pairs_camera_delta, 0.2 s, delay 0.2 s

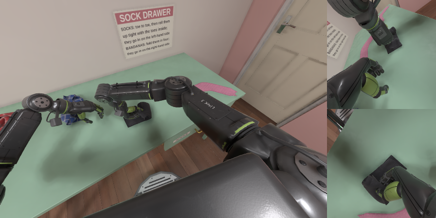R -130 12 622, 72 -7 69, -42 75 51, 7, tips 18 38 124, 21 60 126, 4 59 125, -13 57 121, -28 58 109. L -362 52 582, 0 61 80, -76 52 -40, 38, tips 15 -20 124, 21 -73 125, 4 -73 126, -12 -73 122, -28 -76 109. Base. Head -18 52. Camera 724, 0 -61 -79

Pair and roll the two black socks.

R: position x=+1 y=-3 z=-4 rotation rx=+0.0 ry=-0.3 rz=+0.2 grip=+17 thumb thumb_x=-4 thumb_y=-11 thumb_z=+1 index index_x=+0 index_y=+5 index_z=-1 middle middle_x=+0 middle_y=+6 middle_z=+0 ring ring_x=+0 ring_y=+8 ring_z=+0 little little_x=+1 little_y=+8 little_z=+0 | L: rotation rx=-0.1 ry=+0.0 rz=+0.0 grip=+1 thumb thumb_x=+0 thumb_y=+0 thumb_z=+0 index index_x=+0 index_y=+0 index_z=+0 middle middle_x=+0 middle_y=+0 middle_z=-1 ring ring_x=+0 ring_y=+0 ring_z=+0 little little_x=+0 little_y=+0 little_z=+0 | base forward=+0 left=+0 turn_left=+0.0
